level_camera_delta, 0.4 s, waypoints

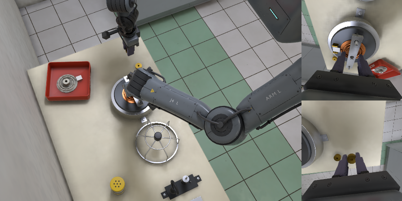R -49 1152 762, 0 100 0, -46 0 89, 25. L -22 1122 559, -14 94 31, -90 0 -43, 39. Base. Camera 1219, 3 91 42, 100 -4 0

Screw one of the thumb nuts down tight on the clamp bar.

R500450489500412500475 L509446485499494500500 B500500500
